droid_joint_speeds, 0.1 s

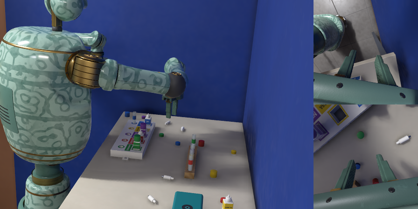R joints 83 22 -82 77 114 -110 -22, 538 -117 115, -1 0 -100, 93 37 -1, 44. L joints 88 66 -82 120 124 -113 13, 401 301 176, 0 1 -100, 98 21 0, 40. Torso joints 371. Base. Camera -622 -1439 731, 60 74 -31, 79 -62 5

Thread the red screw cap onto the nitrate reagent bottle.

[-0.30, 0.22, 0.41, -0.51, -0.30, -0.03, -2.57, 0.60, 0.00, 0.00, 0.00, -0.01, 0.00, 0.00, -0.01, 0.64, 0.000, 0.000, 0.000, 0.00]
